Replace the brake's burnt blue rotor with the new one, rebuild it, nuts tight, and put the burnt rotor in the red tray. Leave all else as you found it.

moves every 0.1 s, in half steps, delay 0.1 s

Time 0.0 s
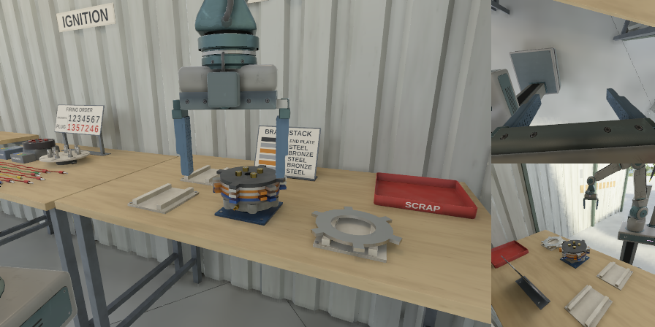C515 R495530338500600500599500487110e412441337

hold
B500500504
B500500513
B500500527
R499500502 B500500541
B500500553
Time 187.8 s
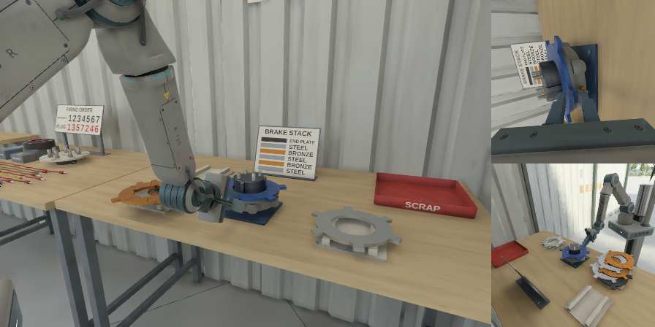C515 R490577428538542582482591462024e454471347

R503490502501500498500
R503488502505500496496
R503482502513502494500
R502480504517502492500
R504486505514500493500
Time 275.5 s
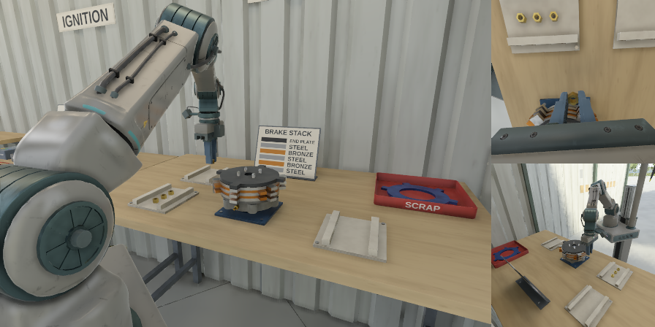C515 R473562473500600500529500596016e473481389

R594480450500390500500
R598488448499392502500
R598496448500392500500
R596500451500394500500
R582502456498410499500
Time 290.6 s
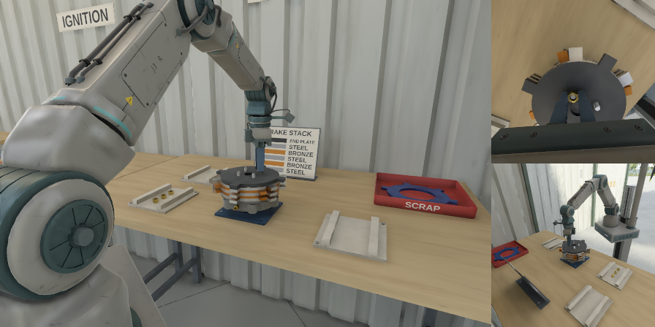C515 R509564454500600500503500400016e473471381

R500500500500622500500
R501500498500622500500
R499500497502612501500
R499500497500570500500
R499500497500526500500
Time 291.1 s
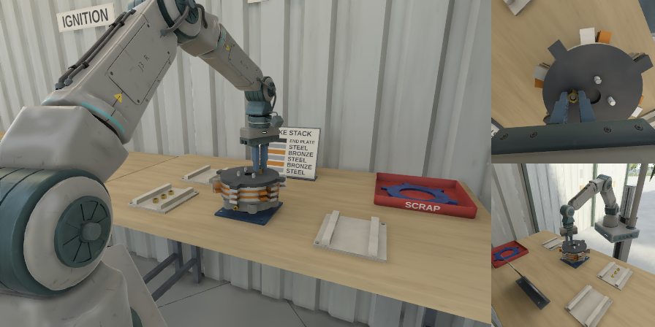C515 R509564454500600501414500449016e466473384

hold
hold
R499500497500448500514
R499500497498398499500
R499500497498378499500
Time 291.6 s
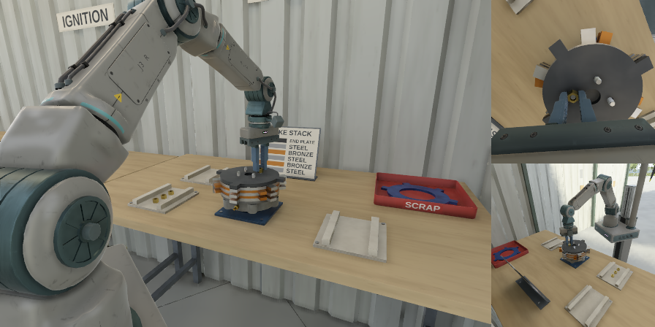C515 R509564454500600500434500425030e467472384

R500498500500378500500
R502498501500380500500
R502500501500380500500
R500500500500378500500
R500500500500378500500
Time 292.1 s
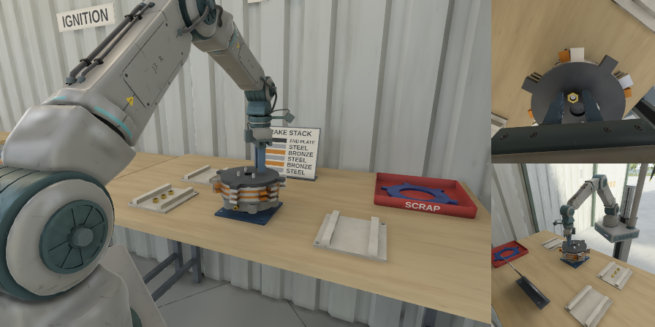C515 R509564454500600500529500404030e474471381

R500498500500380500500
R500500500500380500500
R501500498501380498500
R501500498501380498500
R500500500500380500500
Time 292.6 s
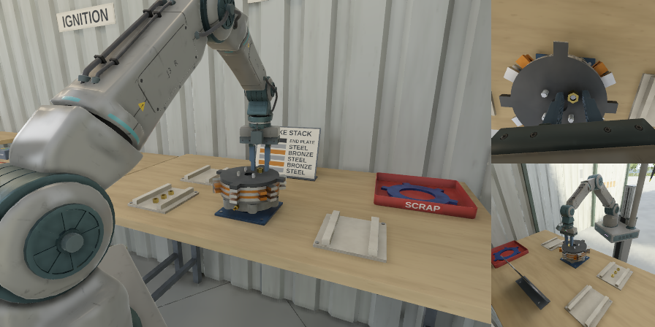C515 R509564454500600500600500496030e483472377

R500500500500378500500
R500500500500378500500
R500500500501380498500
R500500500501380498500
R500500500498380499500
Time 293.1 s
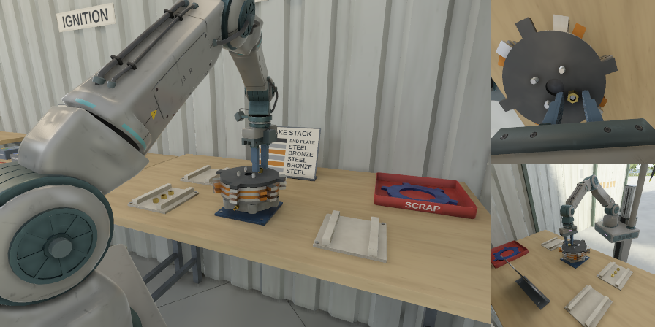C515 R509564454500600501547500588030e491474373

R500500500498380499500
R500500500500378500500
R501500498500378500500
R501500498500382500500
R500500500500398500500
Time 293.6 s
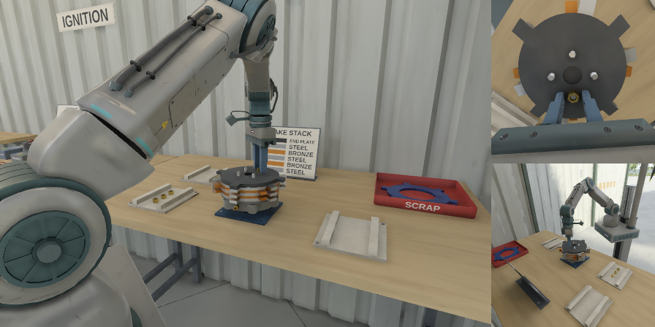C515 R509564454500600500450500586030e497477372

R500502500500420500470
R500500500500454500500
R501500498500484500500
hold
R500500500500508500500
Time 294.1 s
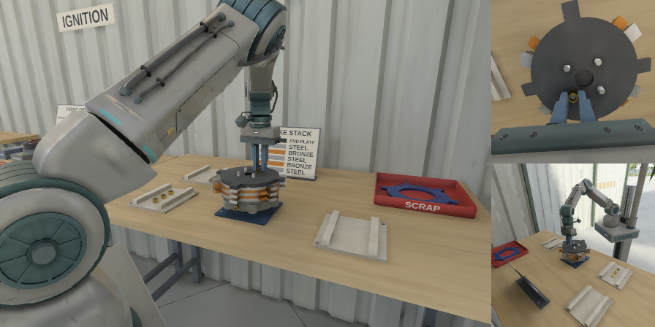C515 R509564454500600500415500552016e501480371

R500500500500550500500e494496501
R500500500500596500500
R500500500500618500500
R500500500500620500500
R500500500500620500500
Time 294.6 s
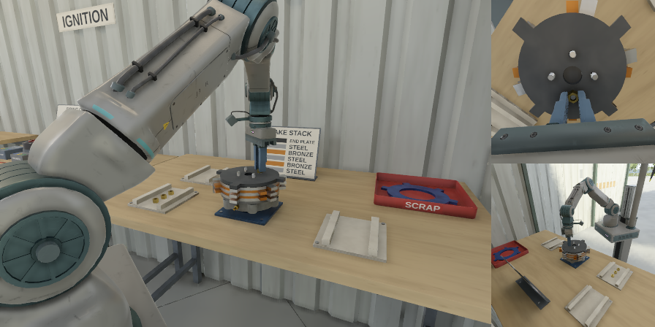C515 R509564454500600500479500598016e497477372

R500500500500620500500
R500500500500622500500
R500498500500622500500
R500498500500620500500
R500498500500620500500
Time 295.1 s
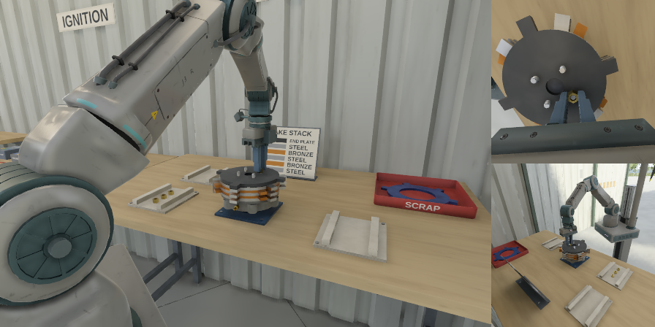C515 R509564454500600500572500569016e490474374

R500498500500620500500
R500498500500620500500
R500498500500622500500
R500498500502622501500
R500498500502620501500
